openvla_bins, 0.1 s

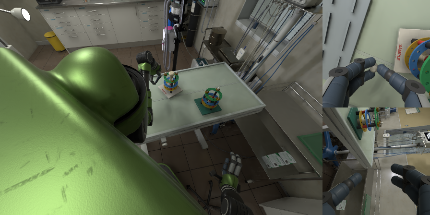R 341 251 571, 46 -63 62, 8 -67 -74, 49, tips 0 -34 145, 12 33 146, -12 33 146. L -47 -197 893, -4 55 83, 84 -44 33, 1, tips 0 9 146, 12 -10 147, -12 -9 147. Base. Head 52 57. Camera 812, 0 -55 -84

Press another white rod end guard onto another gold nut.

128 128 128 128 128 128 100 128 128 128 128 128 128 128 128 128 147 132 123 128 133 136 0 128 128 128 128 128 128 128 128 128 128 128 128 128 128
